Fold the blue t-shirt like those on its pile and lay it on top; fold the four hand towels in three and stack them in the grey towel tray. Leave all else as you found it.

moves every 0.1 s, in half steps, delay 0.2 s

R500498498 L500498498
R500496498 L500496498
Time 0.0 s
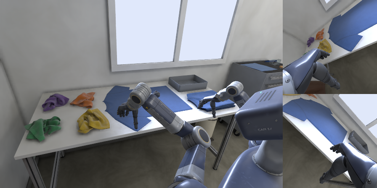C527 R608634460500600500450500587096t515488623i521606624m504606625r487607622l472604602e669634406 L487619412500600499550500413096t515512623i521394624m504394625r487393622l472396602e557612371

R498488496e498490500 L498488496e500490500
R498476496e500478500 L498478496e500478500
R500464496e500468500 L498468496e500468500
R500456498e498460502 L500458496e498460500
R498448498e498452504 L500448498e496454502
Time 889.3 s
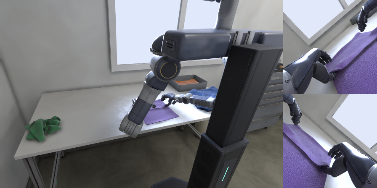C527 R554663533471588538447452570042t515519624i521575625m504575625r488575622l472578609e635616438 L500662512498588548505548413043t515482624i521424626m504424625r488424622l472422609e490610390

R506496490 L504496488
R504496490 L506498490
R504496488 L506498490
R504496488 L504496488
R504498488 L504496488
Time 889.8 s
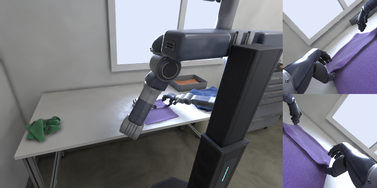C527 R555662530471588538447452570042t515518624i521575625m504575625r488575622l472578609e639615439 L501662509498588548505548413043t515482624i521424626m504424625r488424622l472422609e491610387

R504498490 L504498492
hold
hold
hold
R506498488498500498500t500499500i500501500m500501500r500501500l500501500 L504498488498500500500t500501500i500499500r500499499l500499500
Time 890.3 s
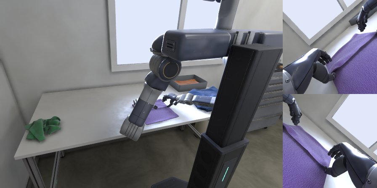C527 R556661528471588538447452570042t515518624i521575625m504575625r488575622l472578609e641614439 L502661508498588548505548413043t515482624i521424626m504424625r488424622l472422609e491610386

R510498478496500498500e530490510 L510496476494498500500e478488490
R513494468496498496500r500501500e542484515 L515494466492498500500r500499500e474484486
R517492460494498494500e550478519 L517492460490498500500e472480484
R519488456488498492500e557472533 L519486456486496500500e458474491
R519482456484498488500e557468551 L521482454482496498500
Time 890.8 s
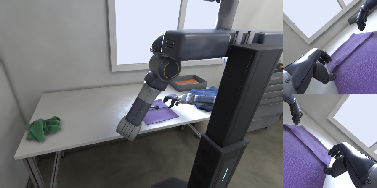C527 R558660522474590535445456571043t515518624i521576625m504576625r488576622l472579609e650611442 L505661501497590543506543410044t515483624i521424626m504424625r488423622l472422609e486607382

R517478456482500486500e551464561 L523478454478496498500
R515476458482500486500e541462565 L521476456478494498500
R515480458484498486500e531464560 L521482454478496498500
R517488456484498488500e523472542 L521488452478498498500
R519494452484500488500e516480524 L521494450480498498500
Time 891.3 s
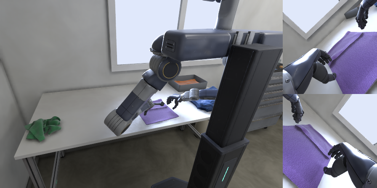C527 R563655510485597520440475576044t515518624i521576625m504576625r488577622l472579609e662601457 L510656488497597525511525404044t515483624i521424626m504424625r488423622l472421609e474599383

R519498452486500488500 L519498450482498496500
R517500456488500488500 L517500452484498498500
R515502460488500490500 L515500456484500498500
R511502466490500492500 L511500466488500498500
R508500474492500494500 L510500474492500498500
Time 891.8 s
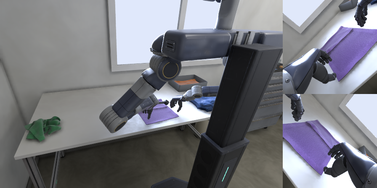C527 R569655497495600507438491578044t515518624i521576625m504576625r488577622l472579609e666598461 L516655474499600508513509401044t515483624i521424626m504424625r488423622l472421609e471595382

R506500486 L506500486
L502500494498500500500
hold
hold
hold
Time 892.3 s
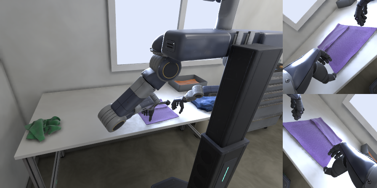C527 R570655494497600503438496578044t515518624i521576625m504576625r488577622l472579609e666597462 L517655471499600504513504401044t515483624i521424626m504424625r488423622l472421609e470594382

hold
R500506498 L502504500
R502512500 L504512500
R504520500502498502500 L504522500
R504528498 L504528500502498500500
R504530498 L504528500
R502528498 L502528500
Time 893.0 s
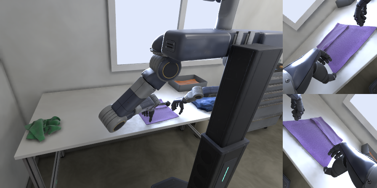C527 R570659494497600504437495578044t515518624i521576625m504576625r488577622l472579609e666597461 L517659471499600504513504401044t515483624i521424626m504424625r488423622l472421609e472596382

R500522500 L500524498
R500516498e496502506 L500516498
R500508498e498498508 L500508498
Re500498504
hold
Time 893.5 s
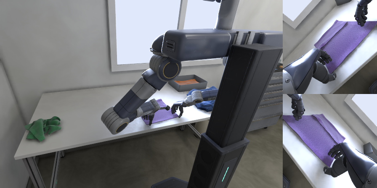C527 R570665494497600504437495578044t515518624i521576625m504576625r488577622l472579609e665598461 L518665471500600505514505401044t515483624i521424626m504424625r488423622l472421609e473598382

hold
R502500498 L500500500
R500504498 L500504500
R500506498 L502506498
R500506498 L502506498
R500504498
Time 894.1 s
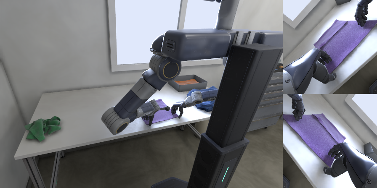C527 R571666494497600504437495578044t515518624i521576625m504576625r488577622l472579609e665598461 L518666471500600505514505401044t515483624i521424626m504424625r488423622l472421609e473598382

R500504498 L500502498
R500504498 L500504498
L500504500
R502506500 L500506500
Rt501499500 Lm499499501
